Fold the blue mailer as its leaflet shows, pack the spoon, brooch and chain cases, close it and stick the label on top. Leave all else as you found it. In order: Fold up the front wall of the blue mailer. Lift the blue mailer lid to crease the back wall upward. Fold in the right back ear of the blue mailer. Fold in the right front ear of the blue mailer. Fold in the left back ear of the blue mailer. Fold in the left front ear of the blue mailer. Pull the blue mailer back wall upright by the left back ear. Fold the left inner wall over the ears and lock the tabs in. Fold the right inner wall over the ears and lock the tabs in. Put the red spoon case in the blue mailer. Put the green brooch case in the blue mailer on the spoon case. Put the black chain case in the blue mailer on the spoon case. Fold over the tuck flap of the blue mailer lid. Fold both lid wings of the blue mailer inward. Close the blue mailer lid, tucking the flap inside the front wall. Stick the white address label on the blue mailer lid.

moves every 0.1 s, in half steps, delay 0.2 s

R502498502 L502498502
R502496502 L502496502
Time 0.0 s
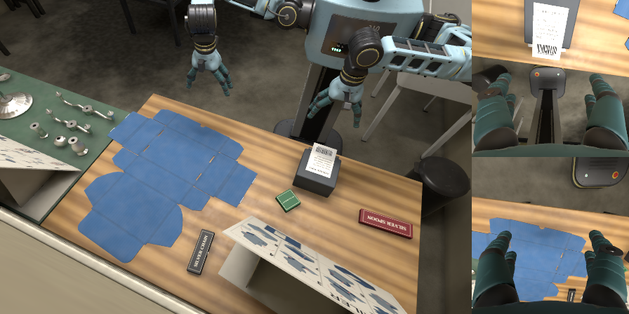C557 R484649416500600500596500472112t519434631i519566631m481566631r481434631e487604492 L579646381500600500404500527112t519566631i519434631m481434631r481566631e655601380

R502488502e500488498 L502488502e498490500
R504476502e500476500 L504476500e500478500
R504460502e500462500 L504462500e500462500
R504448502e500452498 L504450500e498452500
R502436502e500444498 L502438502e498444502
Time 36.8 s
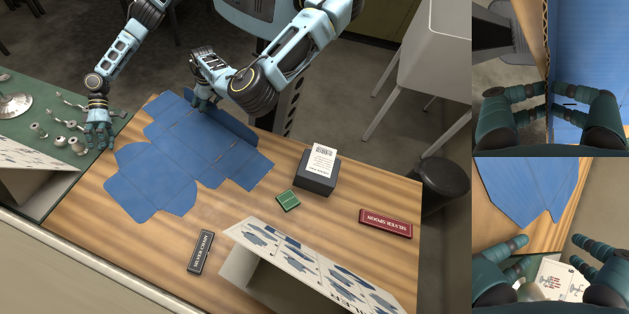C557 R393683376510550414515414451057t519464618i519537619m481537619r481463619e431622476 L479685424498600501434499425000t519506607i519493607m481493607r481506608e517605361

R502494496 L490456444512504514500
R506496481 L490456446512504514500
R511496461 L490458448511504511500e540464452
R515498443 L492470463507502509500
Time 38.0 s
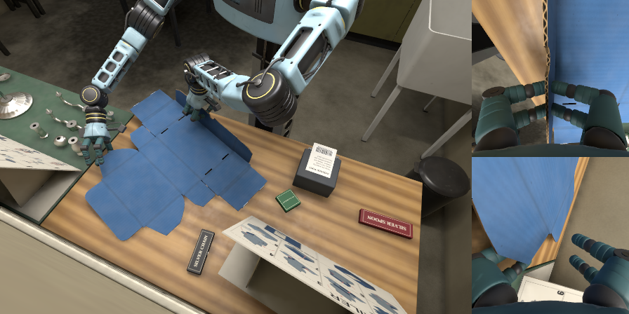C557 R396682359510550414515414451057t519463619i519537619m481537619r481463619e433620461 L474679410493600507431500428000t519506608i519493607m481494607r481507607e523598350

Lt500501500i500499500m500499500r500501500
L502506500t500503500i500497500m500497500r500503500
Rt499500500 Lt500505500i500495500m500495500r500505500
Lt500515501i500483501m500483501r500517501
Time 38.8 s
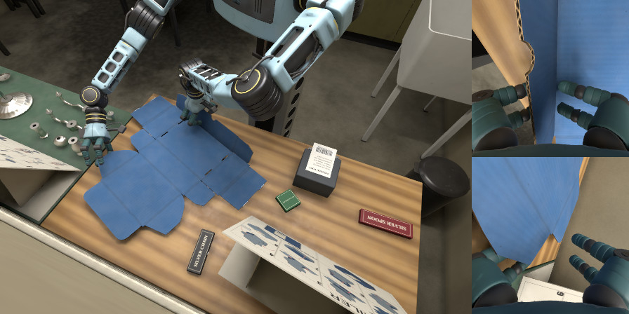C557 R396682359510550414515414451058t518463619i519537619m481537619r481463619e433620460 L473687411499600500431500427026t519520609i519479609m481479609r481521609e519602357

Rt501501499 L502494500
L505472505
L509444507
L513416512
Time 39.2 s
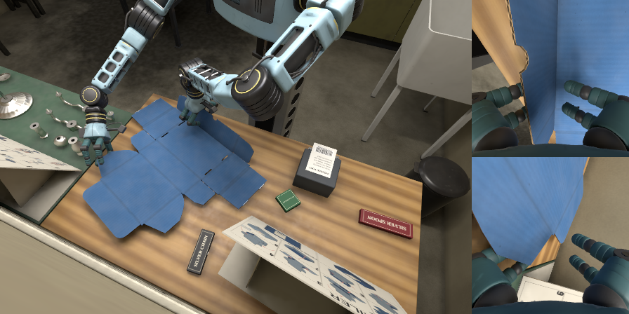C557 R396682359510550414515414451057t518463619i519537619m481537619r481463619e433620461 L473686411499600500431500427033t519525609i519475609m481475610r481525609e519602357

L515402506498500502500t500495500i500505500m500504500r500495500
L513418471491500509500
L513444427482500520500t500495500m500506500r500495500
L509474390475500527500t500498499i500503499m500503498r500498499
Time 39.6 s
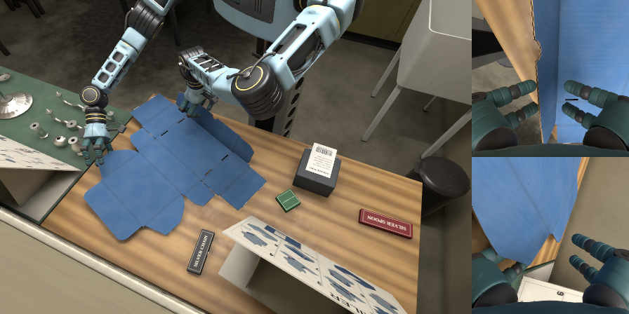C557 R396682359510550414515414451057t519464619i519537619m481537619r481463619e433620460 L474675412499600500431499427032t519523609i519476609m481476610r481524609e519597354

L509492372472500533500t500495497i500508496m500508495r500492496e561458441
Rt499500501 L509500376472498531500t500498499i500503498m500503498r500497498
L507502390476498529500t500496498i500506497m500506497r500494497
L505502408479498524500t500502502i500498502m500498503r500503502
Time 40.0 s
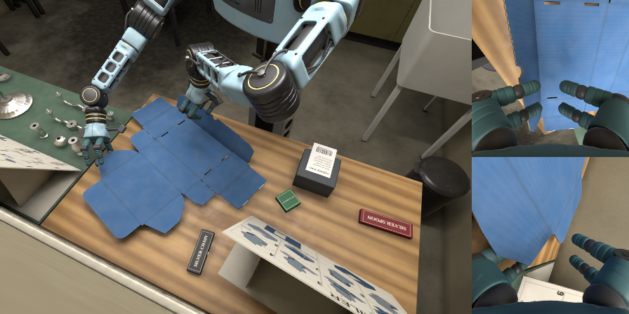C557 R396682359510550414515414451057t519464618i519537619m481537619r481463619e433620460 L475668397485598488433481428020t519518608i519482608m481482608r481518608e525590345

L503502426482500520500
L504500450
L503500476493500507500m500498501
L503500492
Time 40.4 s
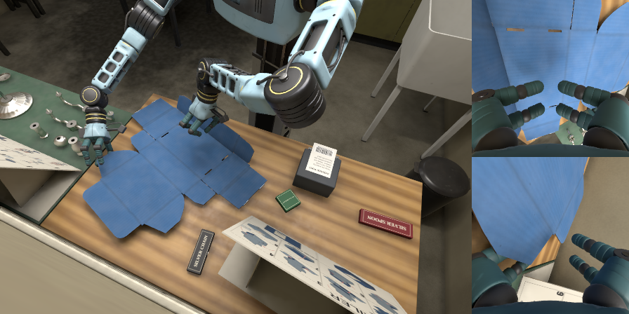C557 R396682359510550414515414451057t518463619i519537619m481537619r481463619e433620461 L475669380471593477437463431018t519517609i519483608m481484608r481517608e534586339

Rt500500499
hold
Rt501500499
L500522498
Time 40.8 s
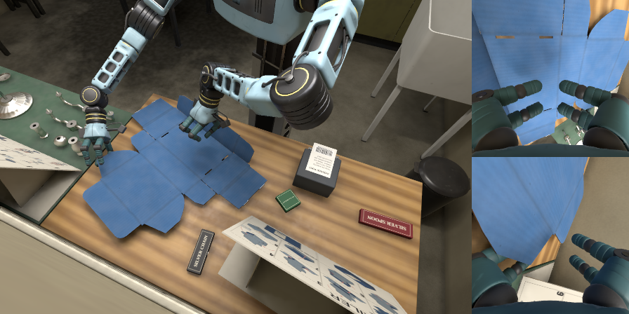C557 R396682359510550414515414451057t518463619i519537619m481537619r481463619e433620461 L475669377468591474439459433020t519518609i519482609m481482609r481518609e536586338

L497562492500498500500
L495596487
L497612488500496500500
Rt500499501 L501604492
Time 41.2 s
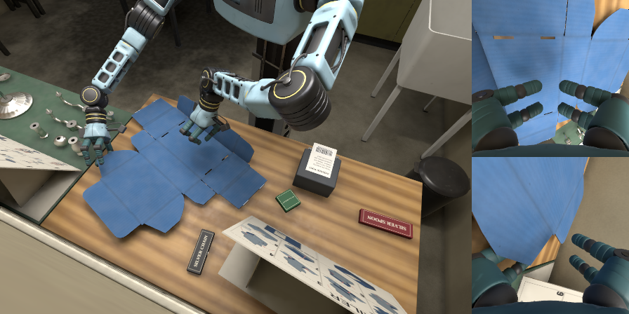C557 R396682359510550414515414451057t519464618i519537619m481537619r481463619e433620461 L475674376469591474439459432020t519518609i519482609m481482609r481518609e536588338

L504586498
R509478505499492506500 L508564503
R525442511502480518500e468488551 L507548505
R538416519502468530500t500501500e455480575 L505532505
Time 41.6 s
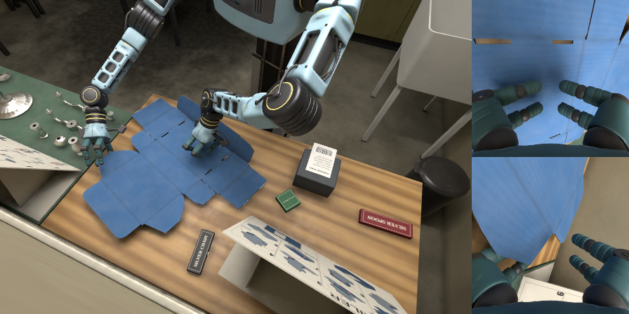C557 R396682359510550414515414451058t519462619i519537619m481537619r481463619e433620461 L475691375469591473440460431020t519518609i519482609m481482609r481518609e535597342

R547410526501460538500e452472581
R551420532501458542500e459472572 L504510502i500497503
R550432536499458542500e466470562 Li500495505m500497503
R548440540499458542500t500502499 Li500494506m500496503
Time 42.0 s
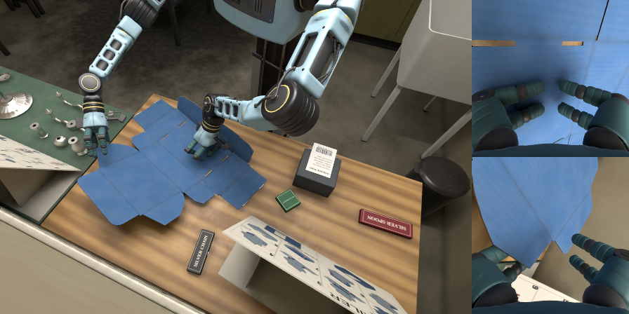C557 R401670362515553417537419455058t519462619i519537619m481537619r481463619e428618471 L475695375469591473440459431016t519518609i519486605m481485607r481518609e534601344

R547446542497458542500 Li500493506m500495504
R547452546497458540500 Li500492507m500494504
R549458548495456540500t499502499 Li500491507
R548462550495456540500 Li500490508m500493505
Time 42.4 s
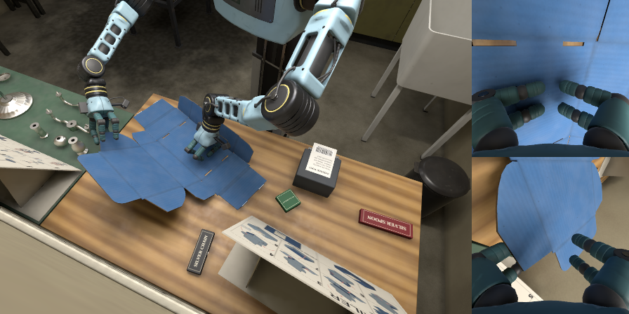C557 R409661369520557421565432467058t519463619i519537619m481537619r481463619e423613482 L475695376469591474440460431016t519518609i519486605m481485607r481518609e534601344

R548466552493456539500 Li500489508
R550468556493456539500t500502500 Li500488508m500493505
R551474560494456537500 Li500488508m500493505
R553476565494456537500 Li500487509m500493505
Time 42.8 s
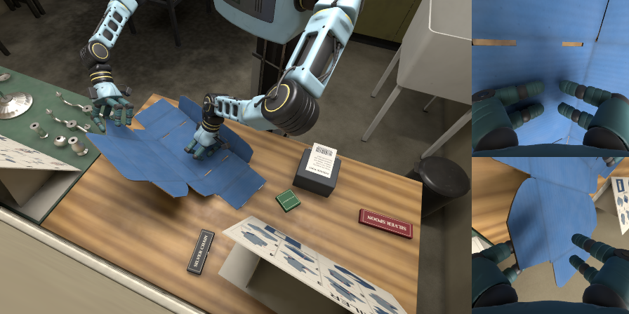C557 R417655377525560424585449488057t518463619i519537619m481537619r481463619e421609490 L475695376469591474440460431017t519518609i519485606m481483608r481518609e534600344

R554482567494454536500 Li500487509m500493505
R558486571494454536500 Li500486509m500492505
R561490578492452533500 Li500486509
R559496578492454529500 Li500485509m500492505
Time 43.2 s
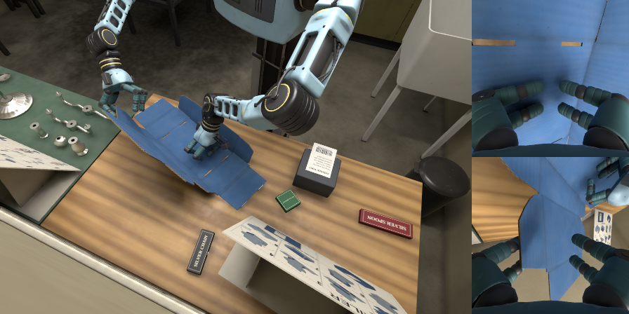C557 R425651387530564429594469512057t518464619i519537619m481537619r481463619e420604500 L475695375470592474439460431018t519518609i519484607m481483608r481518609e534600344

R556502573493456523500
R547506562496464518500 Li500484509
R540506551497470512500t501501500 Lm500492505
R523502529499484506500 Li500483509
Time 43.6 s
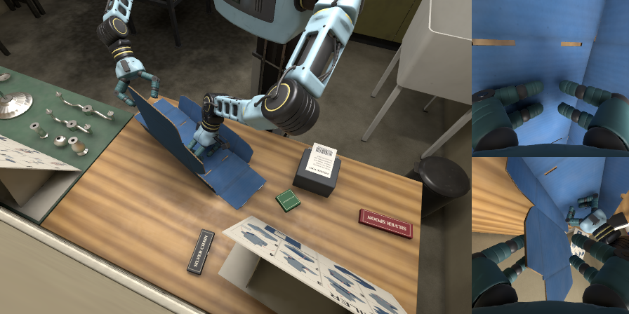C557 R435651400537567435592486537057t518464619i519537619m481537619r481463619e421598509 L475695375470592474439460431018t519518609i519484608m481482609r481518609e534600344

R502498500502500498500 Li500483510
R481494470503516492500 Li500482510m500492505
R466492448504528486500e492522467
R457494435506536481500t500501500 Li500481510
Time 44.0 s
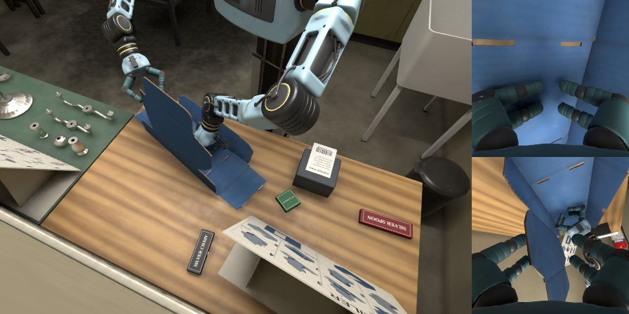C557 R438651404539568438589489544057t519464619i519537619m481537619r481463619e421595512 L475695375470592474439460431019t519518609i519484608m481482609r481518609e534600344

R450498426507542475500 Lm500492504
R447502423508546471500
R447506423508546469500 Li500480509
R448510427508546467500 Lm500492504
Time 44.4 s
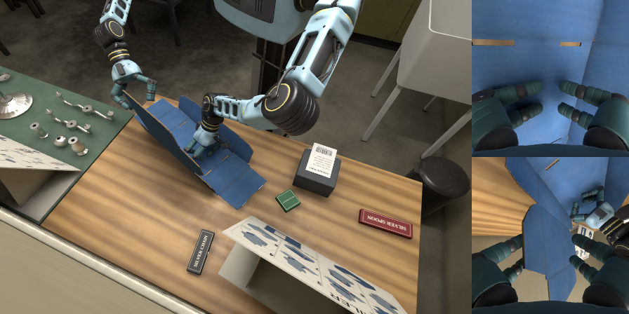C557 R430651394534565433594477526057t519464619i519537619m481537619r481463619e420599506 L475695375470592474439460431019t519518609i519483608m481482609r481518609e534600344

R450514430508546465500 Li500480509
R451518434506546463500 Li500479509
R453522438506546463500t500500499
R454526444506544463500
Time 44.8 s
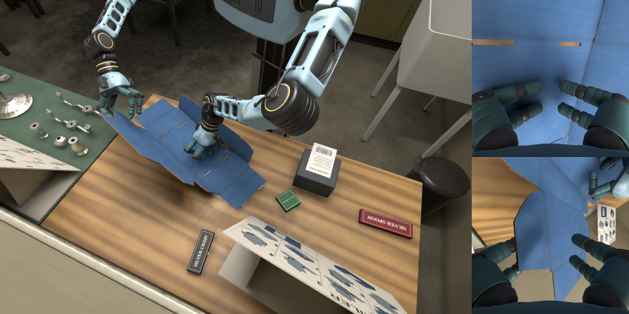C557 R421653382529562428591458501057t519464619i519537619m481537619r481463619e420605497 L475694375470592474439460431019t519518609i519483608m481481609r481518609e534600344

R453530452506544463500
R453532470506540464500t499500500 Li500479510
R452530498504536468500 Li500478510
R455528521503528474500t499499501
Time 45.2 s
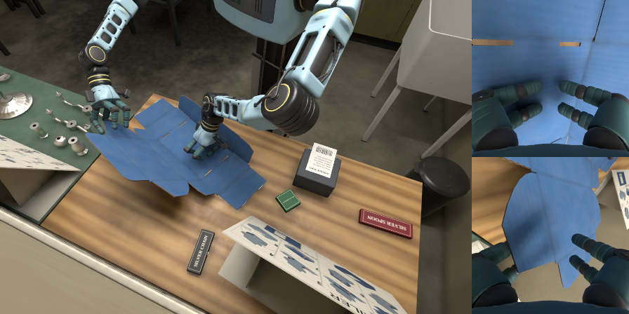C557 R413657373525559423577440479056t519464618i519537619m481537619r481463619e421610488 L475694375470592474439460431020t519518609i519483608m481481609r481518609e534600344

R464522534502522480500
R474516529501514488500 Lm500493504
R486508518t501500500 Li500477510
hold
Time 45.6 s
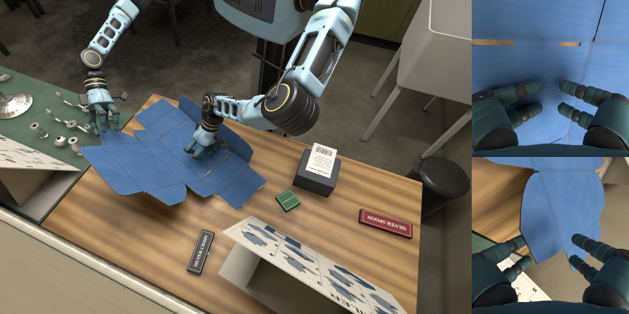C557 R406662376521557421563430467058t518463619i519537619m481537619r481463619e423613488 L475694375470592474439460431020t519518609i519483608m481481609r481518609e534600344

Lm500494503
hold
hold
hold
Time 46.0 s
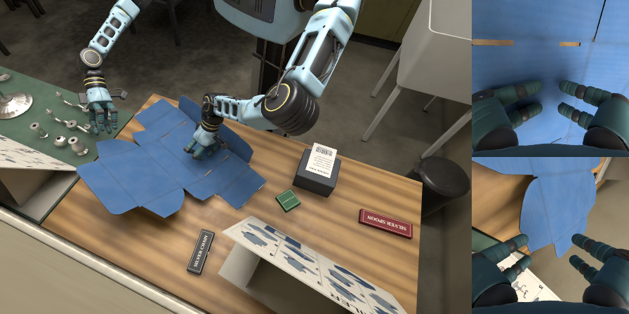C557 R404662378520557420561429465058t519463619i519537619m481537619r481463619e423613490 L475694375470592474439460431020t519518609i519483609m481481609r481518609e534600344

hold
R502500498
hold
Li500476510m500495503
R502500498
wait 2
R495508524509476513500e489486493
R490518547517452526500
R484526567524432537500 Li500476509
R484528571527426542500
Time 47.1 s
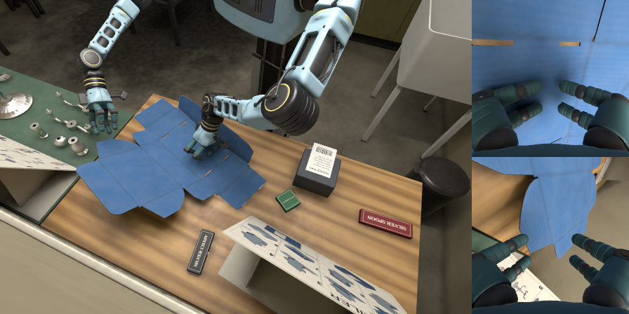C557 R404663378521558421563430466058t519463619i519537619m481537619r481463619e423612489 L475694375470592474439460431020t519518609i519483609m481481609r481518609e534600344

R483530573527424543500 Li500475509m500496502
R486528571527424543500
R490530569529422544500
R495530562529422544500
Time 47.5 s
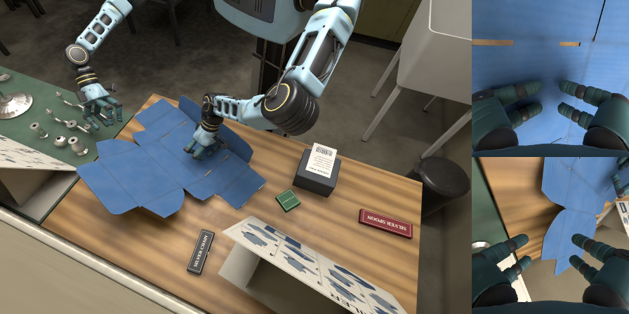C557 R402668390534574441586450487058t519463619i519537619m481537619r481463619e420608487 L475694375470592474439460431020t519518609i519482608m481481609r481518609e534600344

R505534547529422544500
R516536532529424544500
R530538516529424544500 Lm500497502
R540538503527424543500
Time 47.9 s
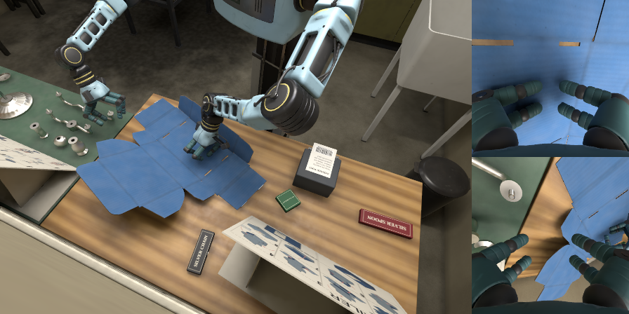C557 R401674401534589469594472521057t519463619i519537619m481537619r481463619e418605483 L475694375470592473439460431020t519518609i519482608m481481609r481518609e534600344

R545538497527426542500e504500446
R545538493524432539500e506502446
R543542491519452528500
R540546487 Lm500498502
